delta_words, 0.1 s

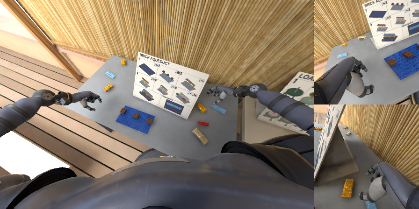R 350 569 374, -40 91 -14, -31 0 95, 34, tips 15 13 124, 15 80 126, 6 43 74, -10 41 66, -22 40 59. L -366 551 314, 30 95 -12, -39 1 -92, 28, tips 15 -17 124, 15 -77 125, 6 -43 74, -9 -40 66, -21 -39 60. Base. Head -8 60. Camera 1384, 0 87 50, 100 0 0

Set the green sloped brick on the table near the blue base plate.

R right 39 away 27 cw 8 tipleft 1 close 10t501508499i501490499m500500498r500500498l501500498 L right 0 open 1t500500500i500500500m500500500r500500500l501500500 B500500500 E500500
